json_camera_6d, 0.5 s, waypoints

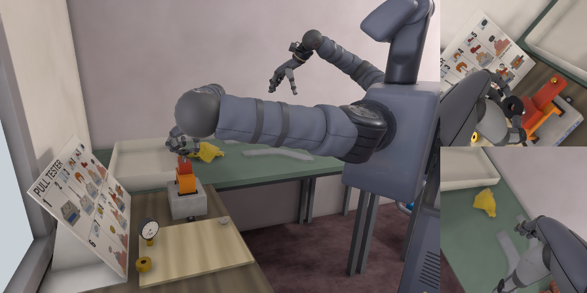R 262 -233 1118, 1 95 32, -70 -22 68, 96, tips 15 -12 123, 21 106 124, 4 106 125, -13 107 122, -28 104 102. L -121 26 887, 1 95 32, 100 -1 0, 20, tips 17 -23 107, 17 -70 108, 6 -45 63, -10 -43 56, -22 -42 51. Base. Camera 505, -1 -95 -32
{"right": {"position": [0.262, -0.233, 1.118], "rotation": [-0.713, 0.231, -0.662, -0.701, -0.220, 0.678], "gripper": 0.096, "thumb": [0.015, -0.012, 0.123], "index": [0.021, 0.106, 0.124], "middle": [0.004, 0.106, 0.125], "ring": [-0.013, 0.107, 0.122], "little": [-0.028, 0.104, 0.102]}, "left": {"position": [-0.121, 0.026, 0.887], "rotation": [-0.004, -0.319, 0.948, 1.000, -0.010, 0.001], "gripper": 0.020, "thumb": [0.017, -0.023, 0.107], "index": [0.017, -0.070, 0.108], "middle": [0.006, -0.045, 0.063], "ring": [-0.010, -0.043, 0.056], "little": [-0.022, -0.042, 0.051]}, "base": [0.000, 0.000, 0.000]}

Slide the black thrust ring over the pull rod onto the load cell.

{"right": {"position": [0.262, -0.233, 1.118], "rotation": [-0.713, 0.231, -0.662, -0.701, -0.221, 0.678], "gripper": 0.096, "thumb": [0.015, -0.012, 0.123], "index": [0.021, 0.106, 0.124], "middle": [0.004, 0.106, 0.125], "ring": [-0.013, 0.107, 0.122], "little": [-0.028, 0.104, 0.102]}, "left": {"position": [-0.121, 0.033, 0.889], "rotation": [-0.007, -0.319, 0.948, 1.000, -0.010, 0.004], "gripper": 0.005, "thumb": [0.017, -0.026, 0.105], "index": [0.018, -0.065, 0.107], "middle": [0.006, -0.044, 0.064], "ring": [-0.010, -0.043, 0.056], "little": [-0.021, -0.042, 0.051]}, "base": [0.000, 0.000, 0.000]}
